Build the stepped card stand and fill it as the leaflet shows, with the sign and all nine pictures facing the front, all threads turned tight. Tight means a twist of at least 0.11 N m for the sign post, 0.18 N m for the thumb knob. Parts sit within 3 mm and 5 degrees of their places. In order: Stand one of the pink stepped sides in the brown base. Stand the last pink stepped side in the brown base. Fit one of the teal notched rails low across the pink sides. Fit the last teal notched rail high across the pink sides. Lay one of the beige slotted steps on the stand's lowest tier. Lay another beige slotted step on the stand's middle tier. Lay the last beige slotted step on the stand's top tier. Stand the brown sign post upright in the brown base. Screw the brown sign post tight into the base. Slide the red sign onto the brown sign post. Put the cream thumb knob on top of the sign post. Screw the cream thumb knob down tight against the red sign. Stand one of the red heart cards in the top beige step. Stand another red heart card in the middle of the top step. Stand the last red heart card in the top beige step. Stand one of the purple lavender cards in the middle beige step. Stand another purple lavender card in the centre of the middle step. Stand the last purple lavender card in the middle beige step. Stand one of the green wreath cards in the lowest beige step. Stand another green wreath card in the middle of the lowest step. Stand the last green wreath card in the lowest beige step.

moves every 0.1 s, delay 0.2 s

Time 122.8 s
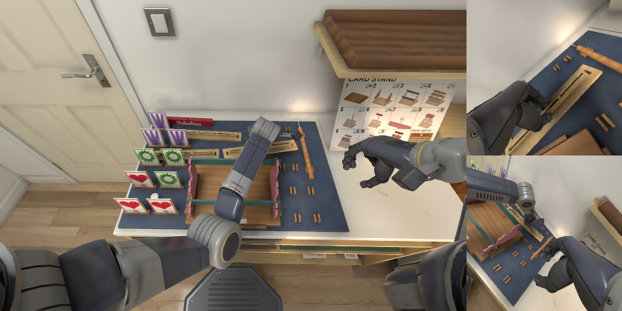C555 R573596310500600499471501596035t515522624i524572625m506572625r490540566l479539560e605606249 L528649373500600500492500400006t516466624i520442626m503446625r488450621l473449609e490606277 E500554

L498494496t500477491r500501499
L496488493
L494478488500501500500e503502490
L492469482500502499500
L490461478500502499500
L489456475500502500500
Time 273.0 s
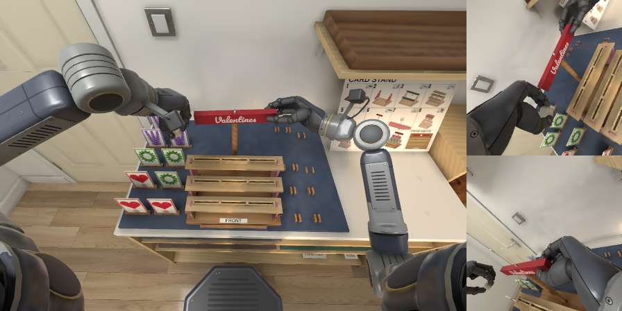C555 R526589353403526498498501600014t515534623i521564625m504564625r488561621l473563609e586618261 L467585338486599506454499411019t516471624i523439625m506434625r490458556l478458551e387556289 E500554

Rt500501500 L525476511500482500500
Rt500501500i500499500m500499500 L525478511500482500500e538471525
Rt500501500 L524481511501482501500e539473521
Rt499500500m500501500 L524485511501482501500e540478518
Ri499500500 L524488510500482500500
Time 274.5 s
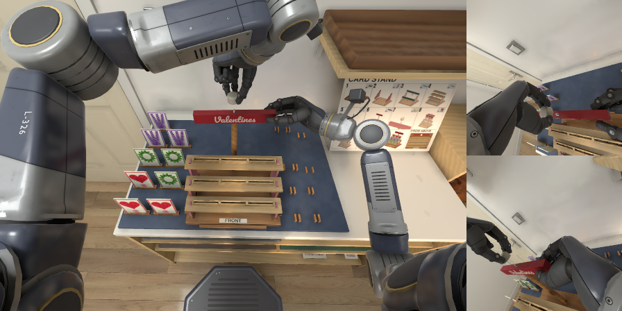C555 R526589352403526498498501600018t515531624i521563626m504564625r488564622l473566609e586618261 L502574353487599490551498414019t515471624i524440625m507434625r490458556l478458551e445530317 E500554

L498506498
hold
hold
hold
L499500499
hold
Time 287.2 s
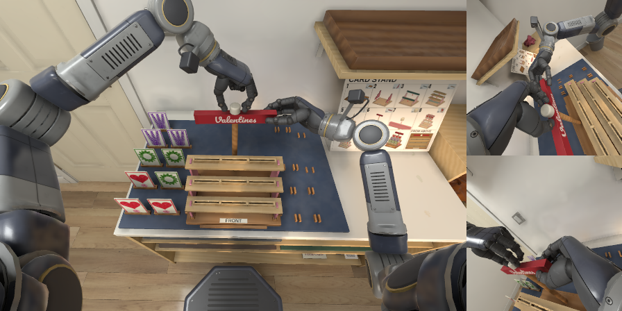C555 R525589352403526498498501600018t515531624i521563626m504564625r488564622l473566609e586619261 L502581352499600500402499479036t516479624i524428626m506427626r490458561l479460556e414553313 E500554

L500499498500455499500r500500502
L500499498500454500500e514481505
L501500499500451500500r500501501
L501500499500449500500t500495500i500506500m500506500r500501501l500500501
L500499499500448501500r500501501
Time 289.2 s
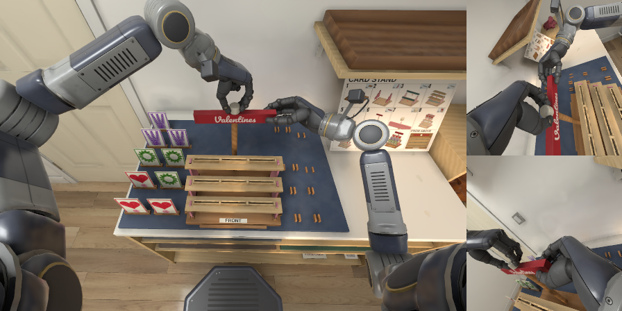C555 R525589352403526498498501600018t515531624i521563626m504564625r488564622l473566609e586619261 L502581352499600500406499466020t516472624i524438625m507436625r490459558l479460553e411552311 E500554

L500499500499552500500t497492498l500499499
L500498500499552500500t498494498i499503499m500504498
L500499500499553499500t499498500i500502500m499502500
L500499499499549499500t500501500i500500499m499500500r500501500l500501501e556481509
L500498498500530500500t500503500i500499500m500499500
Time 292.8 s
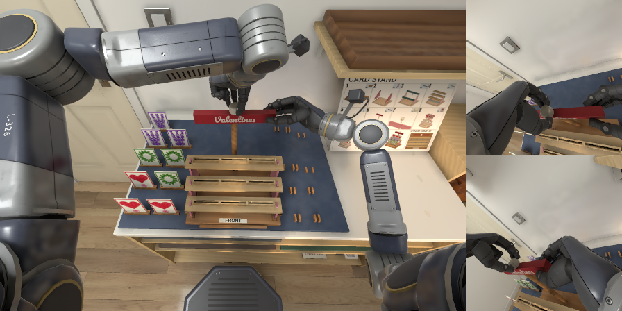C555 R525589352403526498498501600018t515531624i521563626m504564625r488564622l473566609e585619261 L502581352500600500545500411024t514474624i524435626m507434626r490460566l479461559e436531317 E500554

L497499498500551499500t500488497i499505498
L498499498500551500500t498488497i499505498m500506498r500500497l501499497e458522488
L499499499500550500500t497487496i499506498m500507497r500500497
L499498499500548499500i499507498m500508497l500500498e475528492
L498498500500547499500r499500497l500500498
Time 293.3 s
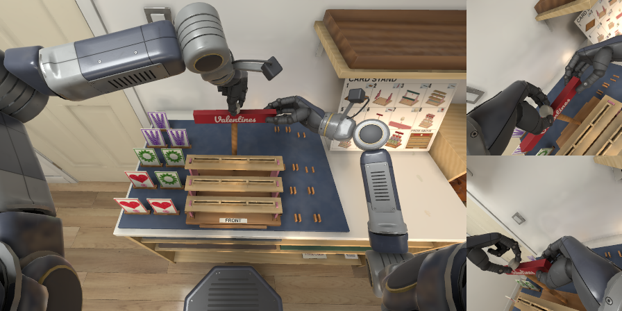C555 R525589352403526498498501600018t515531624i521563626m504564625r488564622l473566609e586618261 L502581352499600500459499409020t517471624i523437625m506435625r491460562l479460556e416537312 E500554

L499498500500547499500l500500498
L499498500500547499500t497488497m500507498r500499497l500499498
L499498501499548499500
L499498501499550499500e530509515
L500499500500552499500t496489497i500505499m500506498r500499498l500499499
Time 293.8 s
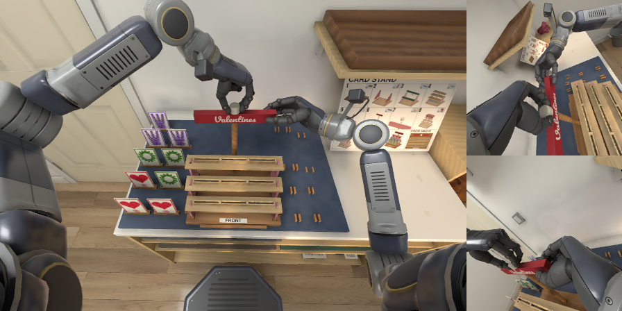C555 R525589352403526498498501600018t515531624i521563626m504564625r488564622l473566609e586619261 L502581352499600500403499475020t517471624i523438625m506435625r490459558l479459553e411553311 E500554

L500499500500552500500t495491497
L500499500499552500500t498495499i500502499m500503499r500500499
Re501500501 L501499500499552500500t501500500i499500500m500501500r500501501l500501501e559482512
Lt500502500i499499500m500499500
L501498499500487500500t499503500i499498500m500497500r500500501
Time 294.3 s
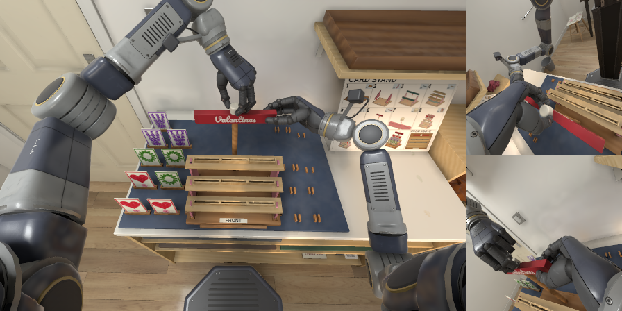C555 R525589353403526498498501600018t515531624i521563626m504564625r488564622l473566609e586619261 L502581352500600500425500566021t517472624i524437625m506435626r490458556l478458551e432554319 E500554

L499498498500459500500t499503500i500497500m500496500e457510492
L497498497500450499500t499505500i500494500m500494500r500500502l501500502
L498499497499448499500t499504500i500494500r500501504l500500503e454507485
L500499498499448499500t499502500l500501503
L501499498500449499500l500500503e467490485
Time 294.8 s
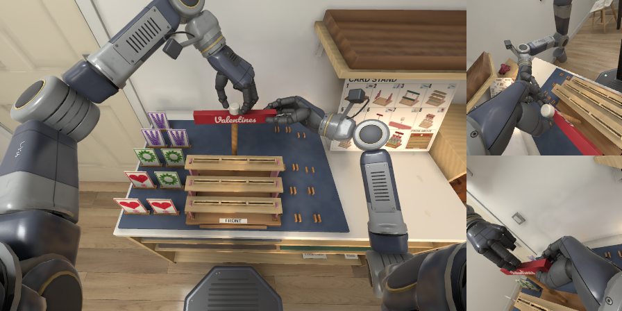C555 R525589352403526498498501600018t515531624i521563626m504564625r488564622l473566609e586618261 L502581352499600501404499528033t516478624i524431625m506429626r491459559l479459553e425554317 E500554

L501499498500451499500r500500502l500500502
L500500498500453499500l500500502e487473491
L500500498500455500500r500500502
L500499499500455500500r500500502l500500501e508478502
L501499499500452499500l501500501e521485509
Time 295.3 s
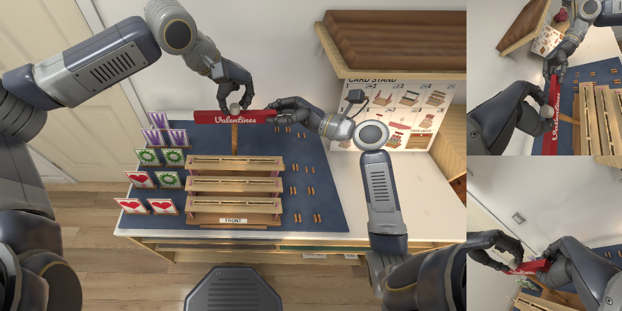C555 R525589352403526498498501600018t515531624i521563626m504564625r488564622l473566609e586618261 L502581352499600500421500439036t516479624i523428625m506428626r491460563l478460558e409547310 E500554

L501500499500449499500t499496500i500504500m500505500r499500502l501501502
L500500499500448500500t499495500i500505500m500506500
L500499499499448500500i500505500m500506500r500500501e547482513
L500499499499448500500t500496500i500505500m500504500
L500499498500452501500t500499500i500501500m500501500e549493509
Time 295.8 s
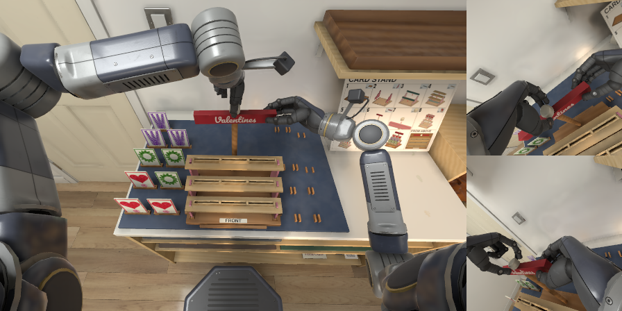C555 R525589352403526498498501600018t515531624i521563626m504564625r488564622l473566609e586619261 L502581352501600500501500400027t515475624i523432625m506433626r490460566l479461560e421536314 E500554

L500499498500470501500t501493498i500502499m500503498r500500499l500500499
L499499498499489501500t502486496i499505498m499507497r500500497l500500497
Lt502483495i499507498m499510496l501500497
Lt502487497m500509497r500500497
Lt501489497i500505499m500508497r500500497l501499497
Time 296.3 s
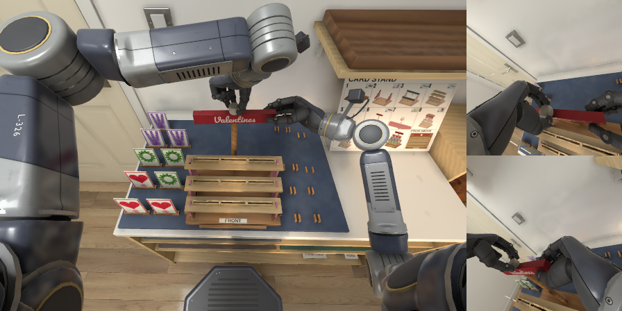C555 R525589352403526498498501600018t515531624i521563626m504564625r488564622l473566609e586619261 L502581352500600500555500416021t515471624i523436625m506434625r490460564l479461558e439532317 E500554

Lr500500497
L499499498500512500500t500489497i499504499r500500497l500500498
L499499499500533500500t500490498m500507498r500500497l500500498e469501495
L498499499500547500500l500500498
L498499498500551499500r500499498l500499498e451511488
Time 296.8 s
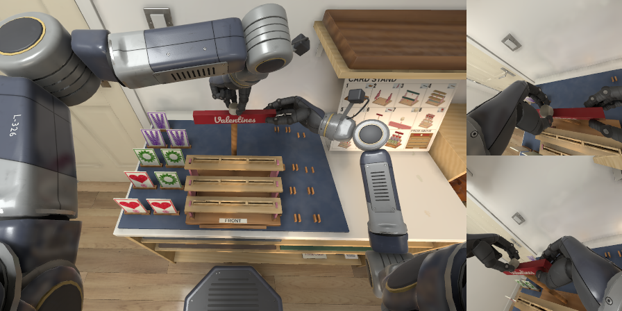C555 R525589352403526498498501600018t515531624i521563626m504564625r488564622l473566609e585619261 L502581352500600499542500409021t515471624i523436625m506435625r491460559l479460554e437532317 E500554

L499500498500551499500t500488497
L499500499500550499500
L499499499500548499500t499489497r499499499l500499499e472528491
L499499499500547499500
L499499500500547499500t498491497r499498499
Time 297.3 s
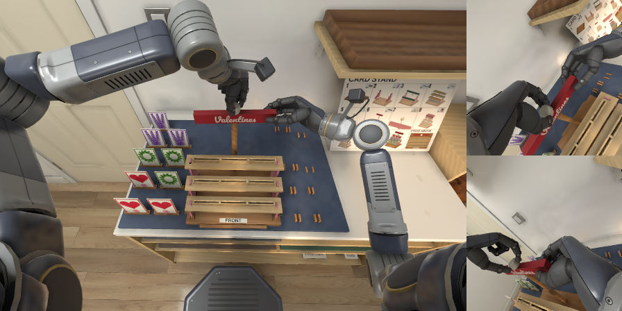C555 R525589352403526498498501600018t515531624i521563626m504564625r488564622l473566609e586618261 L502581352499600499451499413021t516471624i523436625m506435626r491459557l479459552e414540312 E500554

L499499500500547499500i500504499m500506497e503527504
L500499500500547499500
L500499500500549499500t498490497
L500499500500551499500t498488497i499505499m499507498e533507515
L500499499500552500500t498486496m499508497
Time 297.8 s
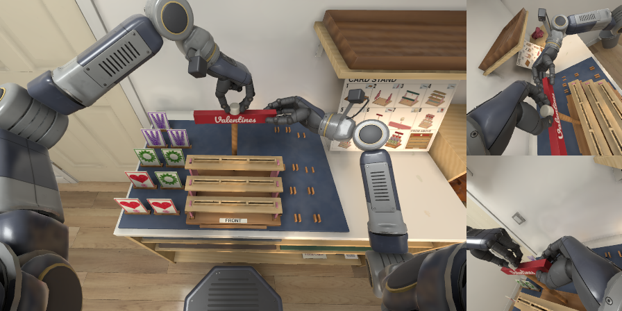C555 R525589352403526498498501600018t515531624i521563626m504564625r488564622l473566609e586619261 L502581352499600500401499484021t516472624i524436625m507435625r490458556l478458551e413554312 E500554

L501499499500552500500t498490497i499504499m500506498
Re500499501 L501499499499552500500t499497499i500502499m500502499e556485514
L501499499499545500500t500501500i500499500m500499500
L501499499499509500500t500503500i500498500m500498500e513493502
L501499498500470501500t499504500i500497500m500497500
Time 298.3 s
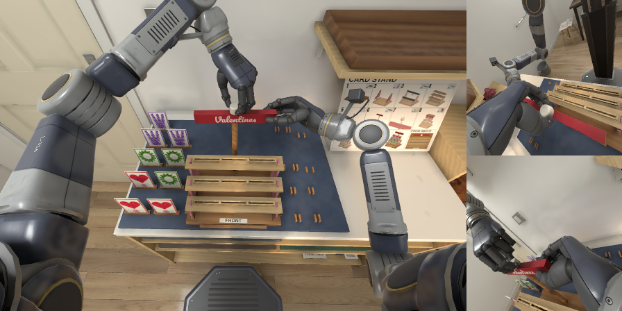C555 R525589352403526498498501600018t515531624i521563626m504564625r488564622l473566609e586619261 L502581352500600500431500572022t516472624i524435625m506434626r490457556l478458551e435553320 E500554

L498499497500452501500t500504500i500496500m500495500
L497499497500448499500t499504500i500495500m500495500r500500503l500501501e449509485
L499499498500448499500r500501504l501502505
L500499498499449499500r500502507l500501504
L501499498500450499500r500501504l500501503e472486486
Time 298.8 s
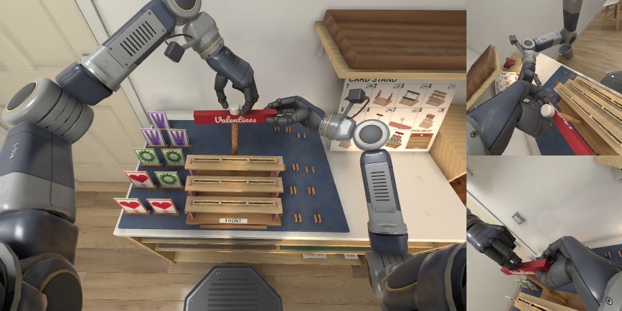C555 R525589352403526498498501600018t515531624i521563626m504564625r488564622l473566609e586618261 L502581352499600501402499518034t515478624i524429625m506428626r490458558l478459552e423555316 E500554

L501500498500452500500r500499503l500500502
L500500498500454500500r500500502
L500499499500455499500r500501503l501500502
L500499499500454499500e514481505
L501500499500451500500l500500502
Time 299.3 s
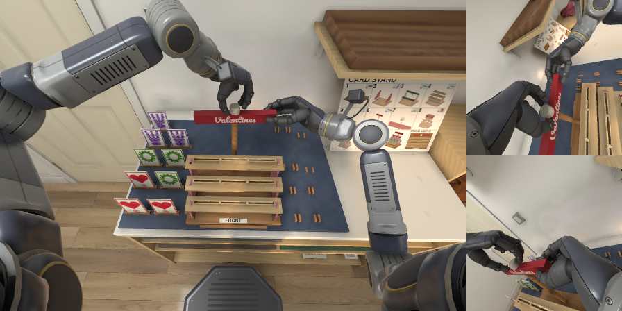C555 R525589352403526498498501600018t515531624i521563626m504564625r488564622l473566609e586619261 L502581352499600500426499433036t515479624i524428625m506428626r490459564l478460557e409546310 E500554

L501499499500448500500t500496500i500504500m500506499
L501499499500448500500e544478513
L500499499500448500500i500504501m500505500l501501501
L499499498499448501500t500497500i500504500m500504500e551492511
L499500498499472501500i500504500
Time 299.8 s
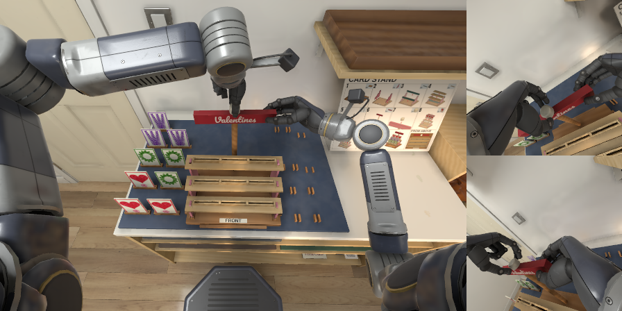C555 R525589352403526498498501600018t515531624i521563626m504564625r488564622l473566609e586619261 L502581352501600500511500401028t515475624i524432625m506433625r490460566l478460559e424535314 E500554

L500500498500513501500t500497501
L499500498500541500500t500501500i499500500m500501500e461505492
L497500497499550500500t500495499i499502499m500503499r500500499l500500499
L498499498499551500500t501488497i499506499m500506498r500500497l500500497e455519488
L500499499500551499500t501483495i499509497m500508496l501500497
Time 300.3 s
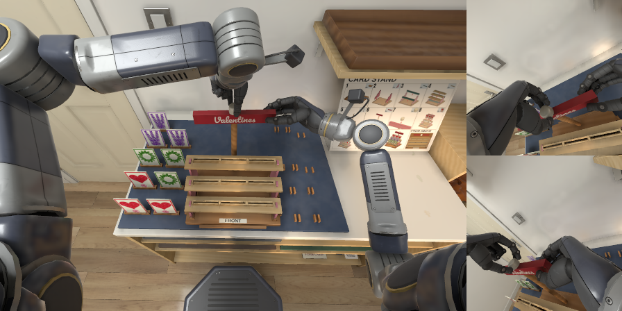C555 R525589352403526498498501600018t515531624i521563626m504564625r488564622l473566609e586619261 L502581352500600500506500400024t515474624i523435625m506435625r490460566l479461560e428533315 E500554

L501499499500549499500i499510497r500500497l501499497
L501499498500548499500i499510497m499508497r500500497l501499497e482529494
L500498498500547499500t500485496m499508498
L500498499500547499500r500500497l500500498
L500499499500547500500m500507498l500500498
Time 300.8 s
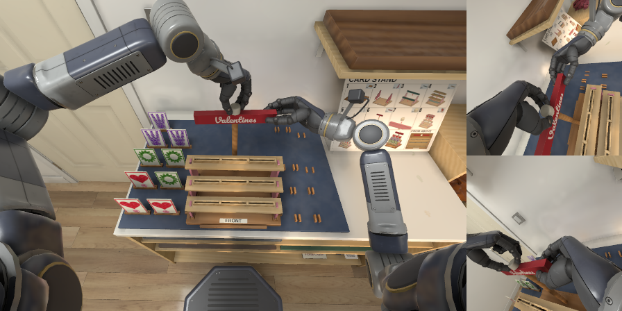C555 R525589352403526498498501600018t515531624i521563626m504564625r488564622l473566609e586619261 L502581352500600499423499436020t515472624i524436625m506437625r490460561l479460555e410546310 E500554

L500499498501549500500t500487497i499508498m500506498r500499497l500500498e524514512
L500499498501551500500t500488497i499507498m500505498l500499498
L500499499500552500500t500490497i499506498r500499498
L500499499500552500500t500493498i499504499m500503499e549491516
L500499498500552500500t500497500i500501500m500501500r500500501
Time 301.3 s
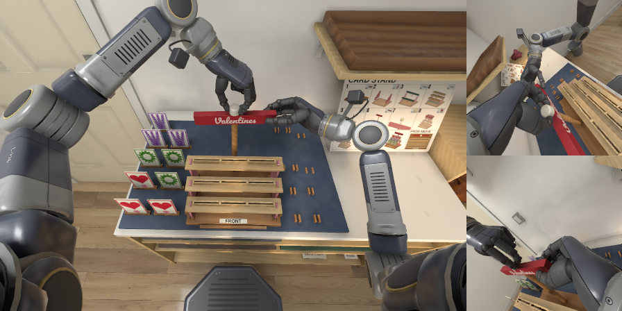C555 R525590352403526498498501600018t515531624i521563626m504564625r488564622l473566609e586619261 L502582352500600500403500523021t515472624i524436625m506437625r490459558l479460552e420557315 E500554

L500498498500548500500t500501500i500499500m500499500l500501501e555481508
L499498498501529500500t500502500i500498500m500498500
L499499498501510500500t499502500i500497500m500496500
Lt500503500i500496500m500495500
Lt499505500i500494500m500493500r500500502l500500503
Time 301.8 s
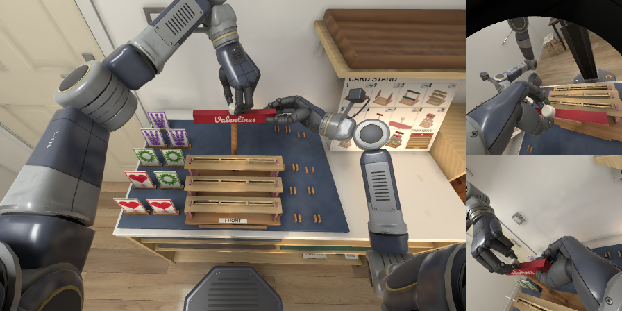C555 R525589352403526498498501600018t515531624i521563626m504564625r488564622l473566609e586618261 L502580352501600499445501584026t516475624i524434626m506435625r490459558l478460552e443550320 E500554

Lr500502503
Lt500501500r500501505
L499500500t500499500r500500504l501500502
Lr500499503
Lr500500502l500500502
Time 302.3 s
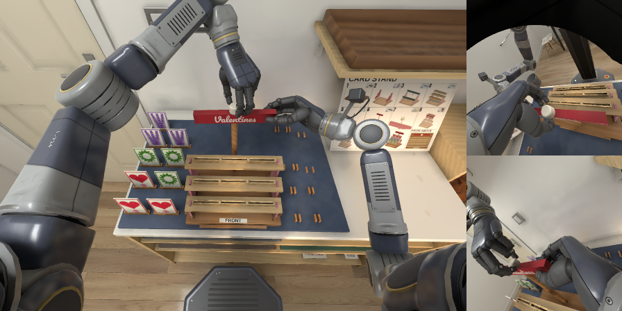C555 R525589352403526498498501600018t515531624i521563626m504564625r488564622l473566609e586618261 L502581352501600500445501584037t515480624i524428626m506428626r490461563l478460555e444550321 E500554

Lr500500502l500500502
hold
Ll500500501
L499500499500489501500l500500501
L499500499500468501500e464509496
L498499499500453500500
L497498498500449499500e447512487
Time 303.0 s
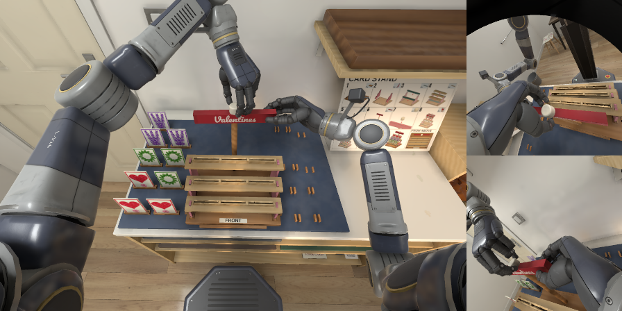C555 R525589352403526498498501600018t515531624i521563626m504564625r488564622l473566609e586618261 L502581352500600500440500580036t515479624i524428626m506428626r490460566l478460559e442550321 E500554

L498499498501448499500
L500499498501448499500e459498484
L501499498500449499500
L500499498500452499500e476480487
L500499499500453499500
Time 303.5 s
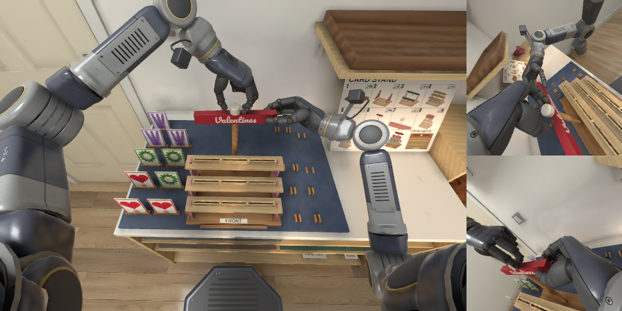C555 R525589352403526498498501600018t515531624i521563626m504564625r488564622l473566609e586619261 L502581352499600500400499498036t515479624i524428626m506427626r490460566l478460559e416554314 E500554

L500499498500454500500
L500499498500455500500e509477502
L501499499500453500500e519483508
L501500499500450500500t500496500i500505500m500505500
L501500499500448500500t500495500i500506500
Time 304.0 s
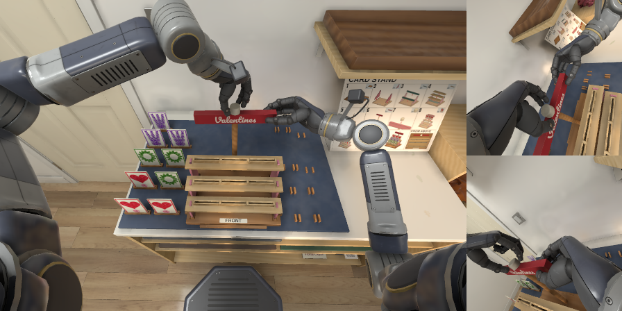C555 R525589352403526498498501600018t515531624i521563626m504564625r488564622l473566609e586619261 L502581352499600500439499421036t515479624i524428626m506427626r490460566l478460559e411541310 E500554

L500499499500448500500t500495500i500506500m500506500e546481512
L500499499500448500500t500496500i500504500m500505500
L500499498500455501500t500499500i500501500m500501500e546494509
L499499498500491501500t501493498i499503499m500502498r500499499l501500499
L499500499499530501500t501487496i499506498m500505497r500500497l501500497e472503495
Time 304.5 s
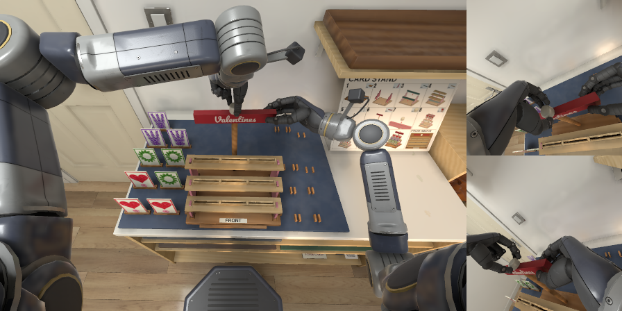C555 R525589352403526498498501600018t515531624i521563626m504564625r488564622l473566609e586618261 L502581353501600500530500405025t515474625i524435626m506434626r490460566l478460559e431532316 E500554

L497500498499548500500
L497499498500551499500t500486496i500506498m500506498r500500497l500500498e453515488
L498499499500551500500t500484495i499507498m500508497r500500497l500500498
L499499500500550500500t499484495r500500497l500500498e466525489
L499499500500549499500t499483495i498509497m500509497r500500497l501499498
